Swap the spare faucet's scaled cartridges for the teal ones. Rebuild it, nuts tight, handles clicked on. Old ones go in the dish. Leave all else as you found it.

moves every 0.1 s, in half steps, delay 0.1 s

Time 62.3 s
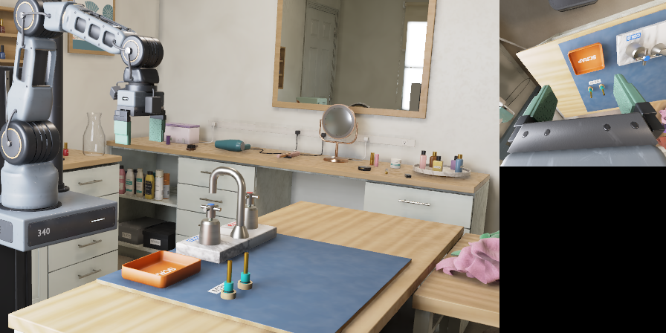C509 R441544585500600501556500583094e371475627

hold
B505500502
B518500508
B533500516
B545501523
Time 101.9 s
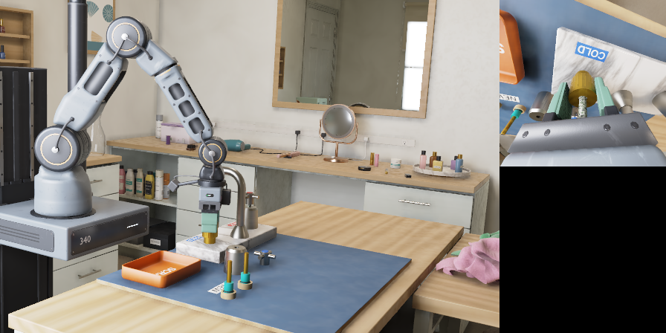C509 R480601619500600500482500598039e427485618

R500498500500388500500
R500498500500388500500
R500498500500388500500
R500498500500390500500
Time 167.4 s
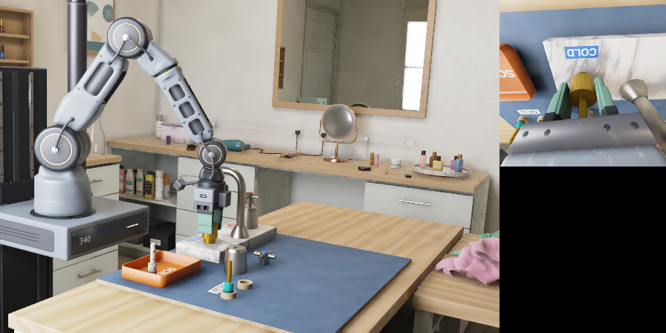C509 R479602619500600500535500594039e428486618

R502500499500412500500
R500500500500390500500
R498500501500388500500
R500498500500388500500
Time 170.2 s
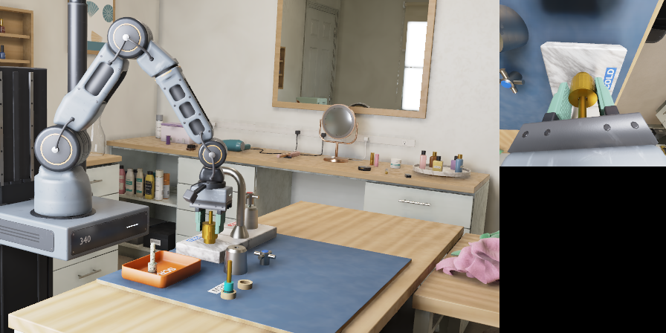C509 R480602619500600500411500546039e428486618

R500500500499612498500
R500500500499612498500
R502500499499610498500
R502500499499610498500
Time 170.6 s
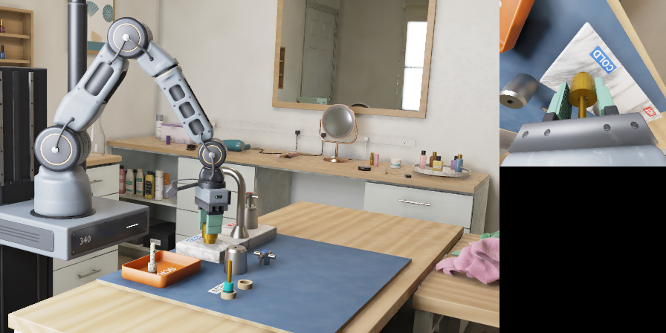C509 R480602619500600500475500597039e428486618

R502500499500606500510
R502500499500566500508
R502500499499518498500
R500500500499460498500
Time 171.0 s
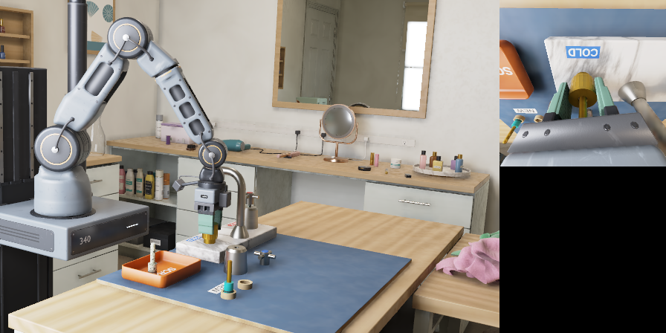C509 R480602619500600500534500594045e428486618

R498500501500414500500
R500500500498394501500
R500500500498392501500
R500500500500390500500
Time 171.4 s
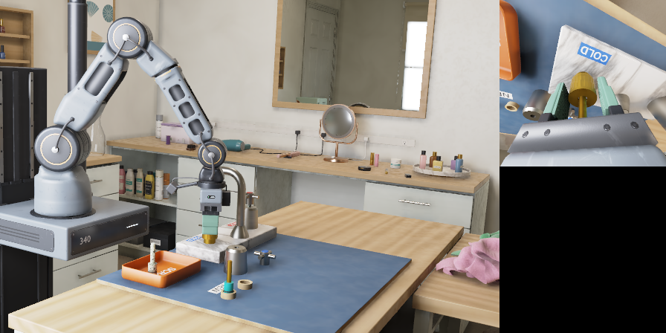C509 R480602619500600500473500596047e428486618

R500498500500392500500
R499500498500392500500
R500500500498390501500
R500500500498390501500
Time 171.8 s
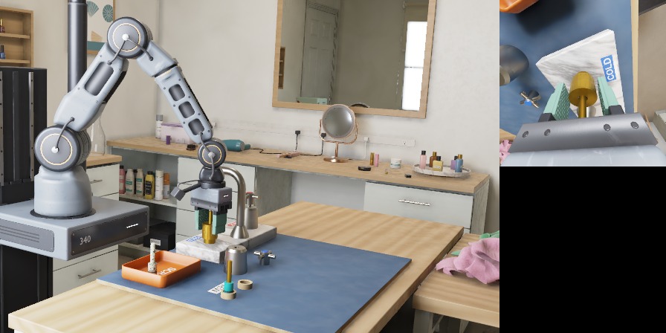C509 R480602618500600500412500547047e428486618

R500500500500392500500
R500500500500392500500
R500500500500390500500
R500500500498392501500
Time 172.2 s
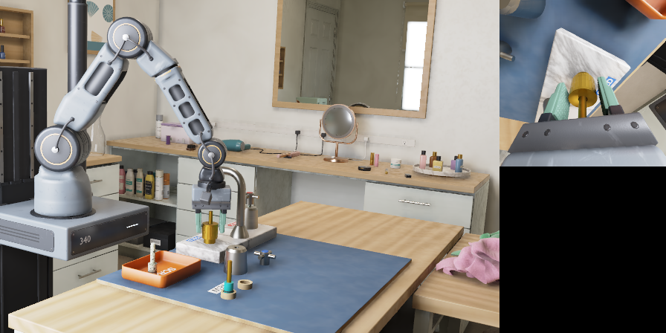C509 R480602619500600500405500467047e428486618

R500500500498400501460
R500500500500434500460
R500500500500484500460
R499500498500540500500
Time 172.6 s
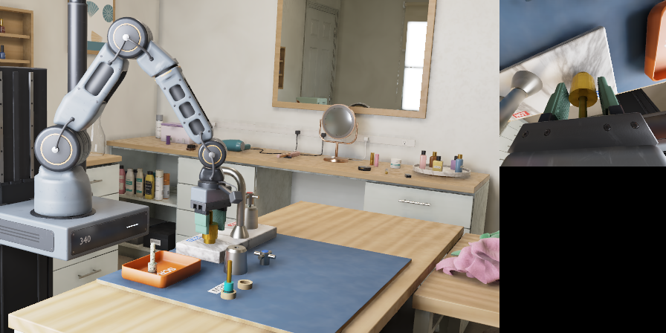C509 R480602619500600500439500421047e428486618

R500500500500584500500
R500500500502606499461
R500500500502608499500
R500500500500606500500
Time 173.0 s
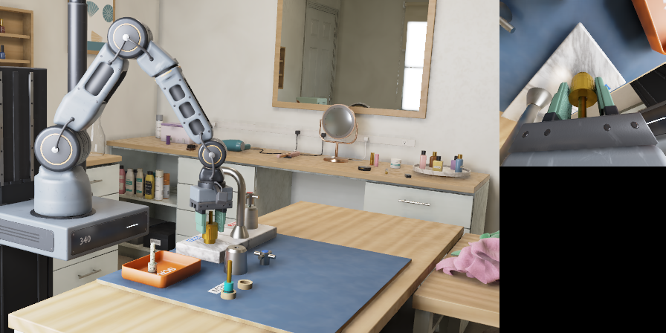C509 R480602619500600500404500471039e428486618

R500500500500606500500
R500500500500608500500
R500500500499608498500
R500500500499608498500
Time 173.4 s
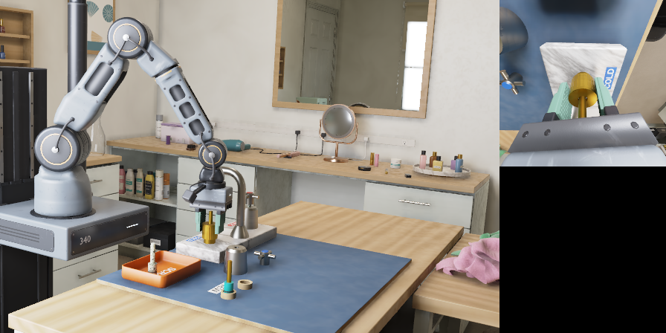C509 R480602619500600500412500548039e428486618

R500500500499602498500
R500500500499566498500
R500500500500528500500
hold
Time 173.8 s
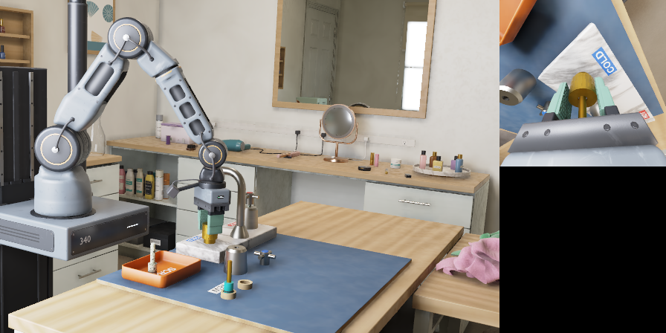C509 R480602619499600500452500588040e428486618

hold
R500500500499528498500
R500500500499556498500
R500500500500566500500
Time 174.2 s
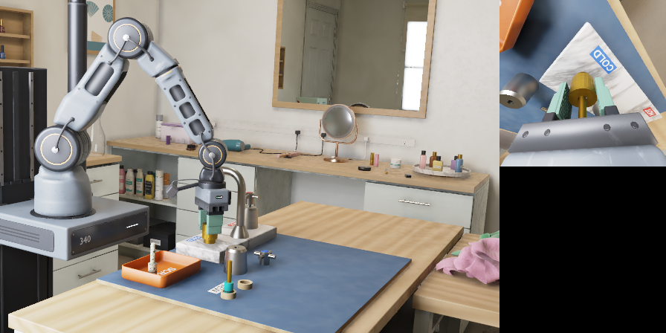C509 R480602619500600500466500594039e428486618

R500500500500562500500
R500500500499544498500
hold
hold
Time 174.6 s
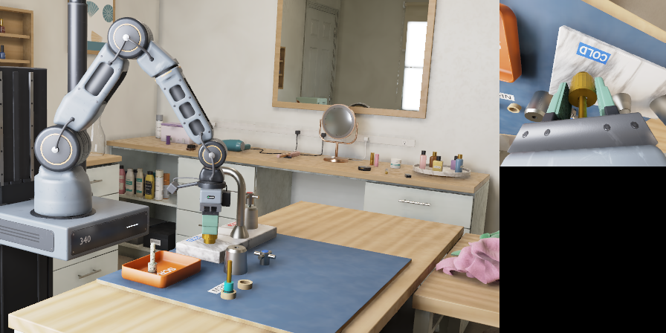C509 R480602619500600500499500600040e428486618

hold
R500500500500502500514
hold
hold
hold
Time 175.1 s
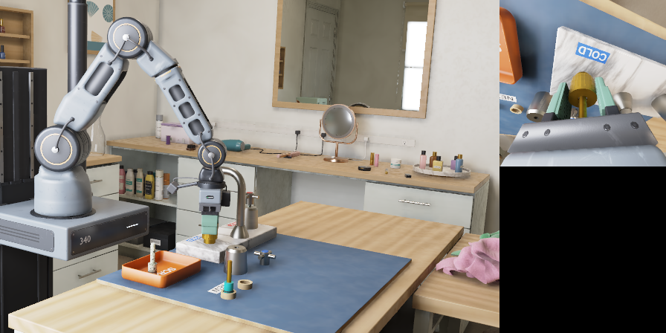C509 R480602619500600500500500600050e428486618

hold
hold
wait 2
R500482500
R500462500
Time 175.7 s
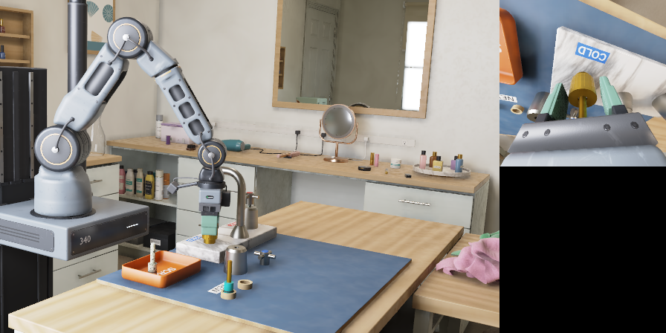C509 R480601619500600500501500600053e427485618

R500442500
R501430498500502500514
R505438490500508500500
R511460480501514502500
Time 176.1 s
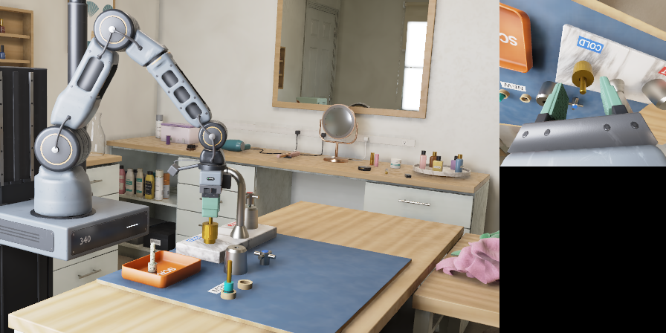C509 R480588618501600500503500600058e418481618

R522490462501524502500
R532508447500532500500
R535518440500536500500
R535522440498536501500
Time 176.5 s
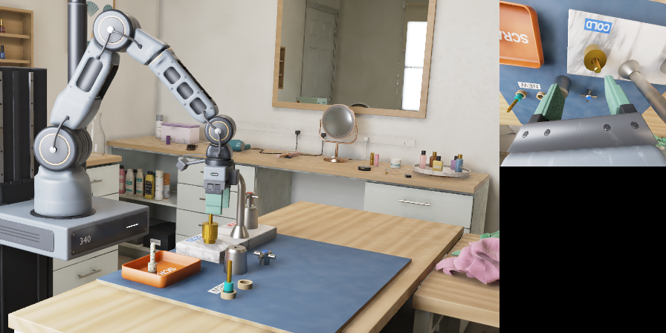C509 R486588608500600501525499597067e423483614

R535524440498536501500
R535524440500534500500
R533526440499534498500
R532528445499534498500
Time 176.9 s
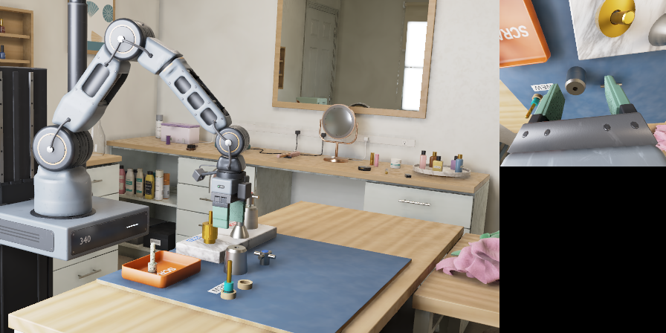C509 R494593595500600500549500587067e431489608

R524530460500528500500
R514530477500520500500
R506518492499512498500
R501506498
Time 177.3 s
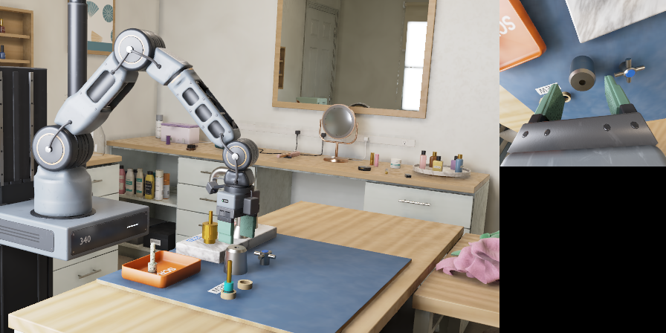C509 R498599589500600500563500578067e436493605

hold
hold
hold
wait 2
R500520500
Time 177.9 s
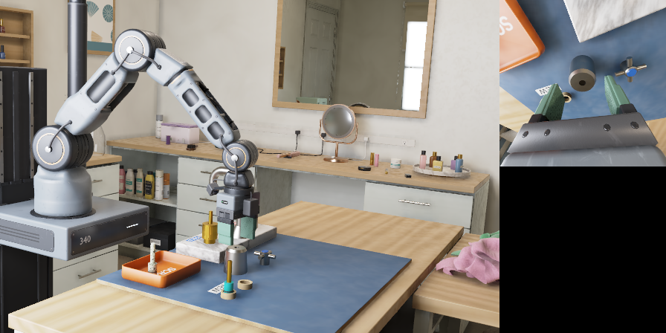C509 R497599589500600500563500578067e436493605

R500540500
R500550500
R500544500500500500460
R500526500500500500460
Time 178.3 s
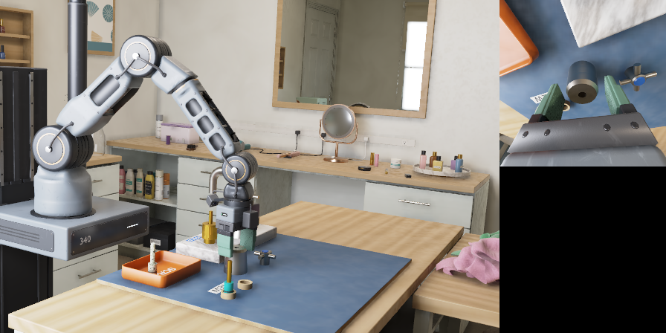C509 R497608589500600500563500578067e441498604

R500510500500500500460
hold
R500500500500500500460
R500500500500500500460
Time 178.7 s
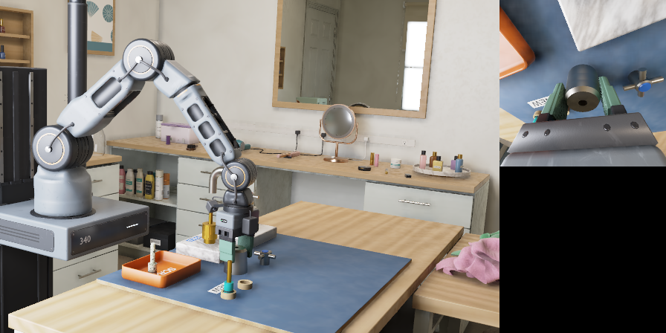C509 R497610589500600500563500578051e442498603

R500500500500500500490
R500500500500500500490
R500500500500500500490
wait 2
R500484500
R500466500
R497442503
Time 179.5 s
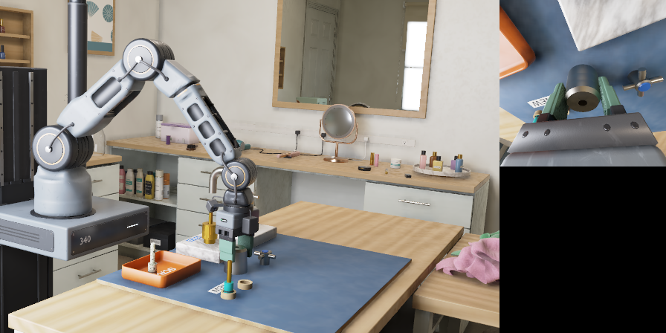C509 R498607589500600500563500578051e440497604

R495426510
R489416520
R483416528
R475422543
